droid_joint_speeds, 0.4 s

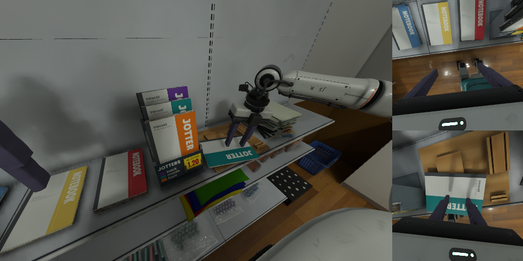R joints 127 77 -119 112 -79 83 54, 423 -363 65, 13 12 -98, -35 -92 -16, 52. L joints 149 39 -109 107 -42 98 -117, 334 166 263, 0 0 -100, 0 -100 0, 128. Torso joints 391. Base. Head -28 36. Camera 147 -40 416, 71 -38 -59, -47 -88 0

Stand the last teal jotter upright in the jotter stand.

[0.15, 1.26, 0.22, 0.37, -0.06, -0.27, -0.20, 0.87, 0.00, 0.00, 0.00, 0.00, 0.00, 0.00, 0.00, 0.00, 0.000, 0.000, 0.000, 0.000, 0.00, 0.00]
